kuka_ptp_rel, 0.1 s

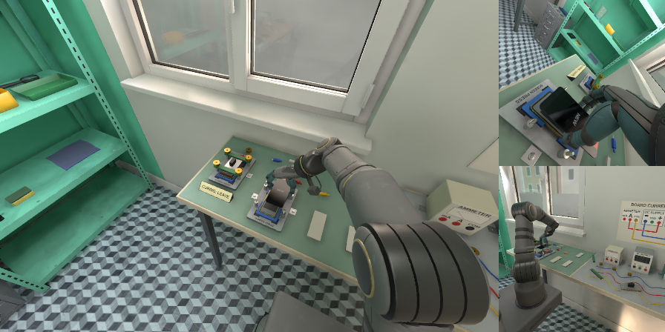R joints -52 20 -31 99 53 59 -93, 413 282 80, 0 0 -100, 1 100 0, 53, tips 13 6 104, 18 71 105, 4 72 105. Torso joints 441. Base. Head 26 45. Camera 12 195 593, 63 31 -71, 44 -90 0

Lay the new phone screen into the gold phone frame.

PTP_REL {A1 -0.24, A2 0.79, A3 -0.22, A4 0.61, A5 1.25, A6 -0.59, A7 -1.35}
GRIP(38.2)
